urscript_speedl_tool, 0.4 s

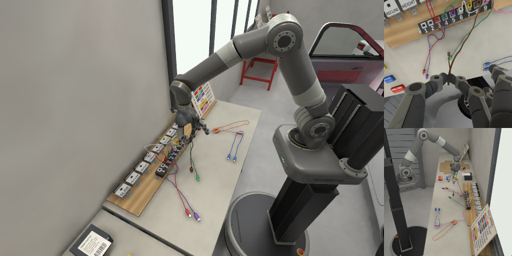R -19 661 689, 9 99 -10, 72 1 69, 0, tips 0 -11 176, 30 100 174, 0 7 179, -30 100 173. Base. Camera 951, 0 65 76, 100 1 0

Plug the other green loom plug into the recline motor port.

speedl(in_tool([0.000, -0.027, 0.037, -0.06, 0.06, -0.49]), a=5)
rq_move(255)
set_thumb([0.000, 0.000, 0.000])
set_index([0.000, 0.000, 0.000])
set_middle([0.000, 0.000, 0.000])
set_ring([0.000, 0.000, 0.000])
set_base([0.000, 0.000, 0.000])
